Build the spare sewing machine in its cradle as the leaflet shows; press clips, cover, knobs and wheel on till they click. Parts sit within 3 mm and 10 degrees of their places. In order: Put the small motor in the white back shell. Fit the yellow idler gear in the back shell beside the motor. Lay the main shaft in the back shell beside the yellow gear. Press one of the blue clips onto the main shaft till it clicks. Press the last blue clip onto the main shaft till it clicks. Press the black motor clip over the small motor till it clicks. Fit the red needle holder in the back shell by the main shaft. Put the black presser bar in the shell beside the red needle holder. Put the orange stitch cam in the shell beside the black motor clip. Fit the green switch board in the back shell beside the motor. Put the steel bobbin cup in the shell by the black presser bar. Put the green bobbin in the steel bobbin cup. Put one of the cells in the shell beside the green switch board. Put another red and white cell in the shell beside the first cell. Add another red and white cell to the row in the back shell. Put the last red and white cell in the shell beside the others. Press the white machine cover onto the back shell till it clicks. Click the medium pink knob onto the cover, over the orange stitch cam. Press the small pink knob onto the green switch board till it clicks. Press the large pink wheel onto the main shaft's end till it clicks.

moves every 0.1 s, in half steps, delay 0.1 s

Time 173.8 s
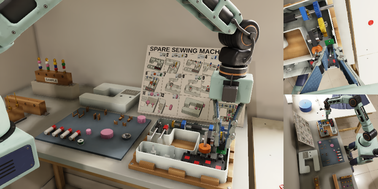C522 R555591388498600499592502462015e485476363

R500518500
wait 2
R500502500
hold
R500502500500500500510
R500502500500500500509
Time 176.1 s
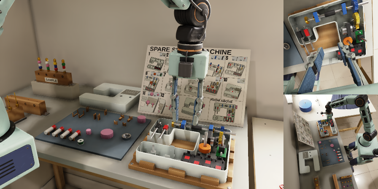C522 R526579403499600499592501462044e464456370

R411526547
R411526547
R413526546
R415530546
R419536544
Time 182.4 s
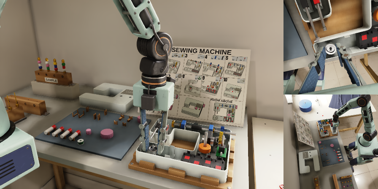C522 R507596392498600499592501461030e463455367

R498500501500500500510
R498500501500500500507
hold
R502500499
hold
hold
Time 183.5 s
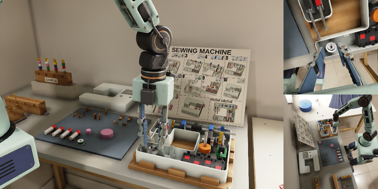C522 R506589393498600499592501461038e457451366

R440464527
R416486538500500500490
R407502542
R404510541
R406514540
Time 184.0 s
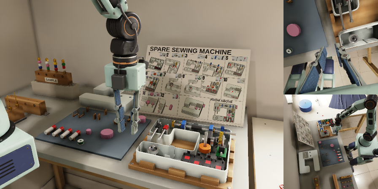C522 R484586403499600499592500461028e443445370

R406516540
R407518542
R407520542
R410524539
R417524536
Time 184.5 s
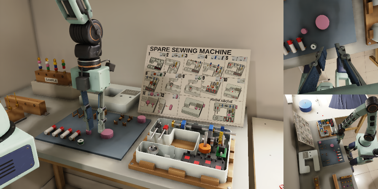C522 R459591414499600499592500461028e437444377

R436522528e504508526
R456520518e508508520
R480512508e505504513
hold
R500500500
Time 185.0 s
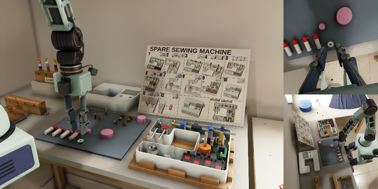C522 R448595418499600499592501461028e437445383

hold
R500504500
R500518500
R498532501
R499536503
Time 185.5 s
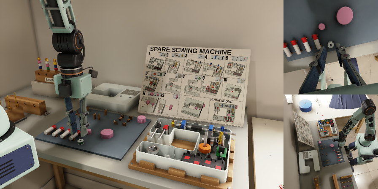C522 R448599418498600499592501461028e439447386

R500530500
R500520500502500499500
R500512500
R500506500
hold
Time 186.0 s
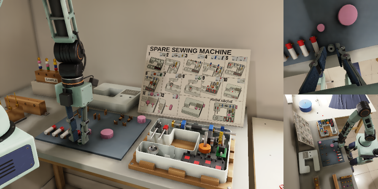C522 R448604419499600499592501461028e442450392

hold
R500500500500500500484
hold
hold
hold
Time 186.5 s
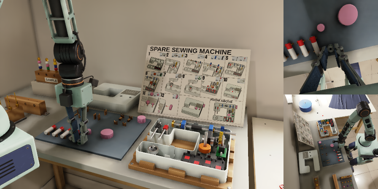C522 R448604419499600499592501461019e442450392

hold
hold
R500500500500500500490
hold
hold
hold
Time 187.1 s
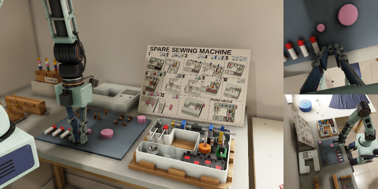C522 R448604419499600499592501461018e442450392

hold
R502486499
R504472498
R518460491
R536454483
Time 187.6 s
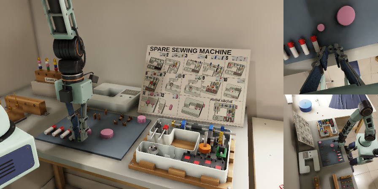C522 R450598418499600499592501461018e440447385

R562458472
R581464465
R590472461498500501500
R592478460
R594480460
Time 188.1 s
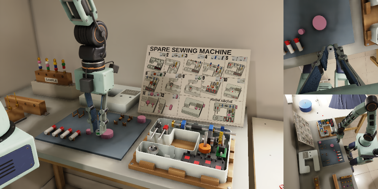C522 R474589407497600500592502461018e442445372

R593482458
R593486458
R592488460
R590490461
R583494464
